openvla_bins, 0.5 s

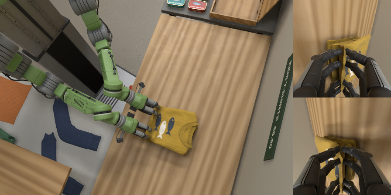R 1 170 1185, 74 42 52, -57 -2 82, 0, tips 18 -10 144, 18 5 142, -18 8 143, -18 -10 144. L 42 64 1210, 74 42 52, 57 2 -82, 3, tips 18 12 145, 18 -7 142, -18 -7 143, -18 13 145. Base. Camera 2052, -17 -29 -94

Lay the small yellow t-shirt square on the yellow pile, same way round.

127 128 129 128 128 128 21 128 105 138 128 158 144 128 158 144 128 98 144 127 128 128 128 128 128 17 128 152 140 128 97 146 128 97 146 128 159 147 128 128 128
